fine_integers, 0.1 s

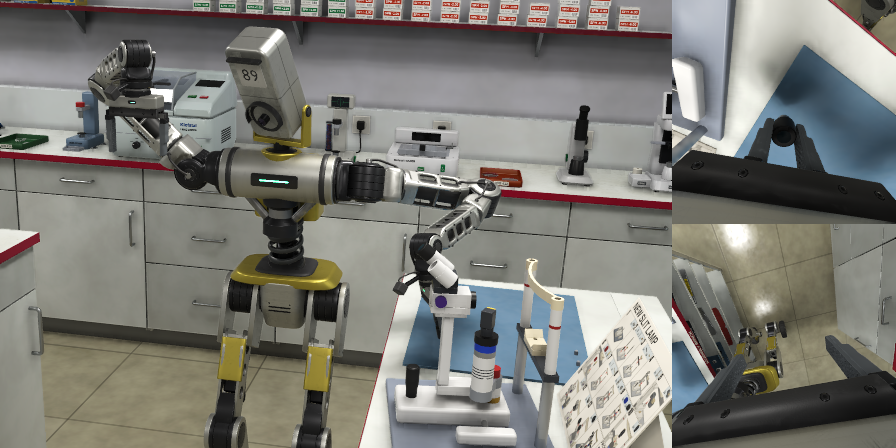R 301 -269 483, 0 0 -100, 0 -100 0, 110. L 220 440 86, 1 26 -97, -95 -30 -9, 29. Base. Camera 1999 473 846, -95 -16 -28, -18 98 4
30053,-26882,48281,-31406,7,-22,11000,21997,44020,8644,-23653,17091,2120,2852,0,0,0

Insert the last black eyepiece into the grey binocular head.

30076,-26887,48280,-31404,6,-12,11000,25716,40981,10224,-23620,16852,1936,0,-12,-1,1
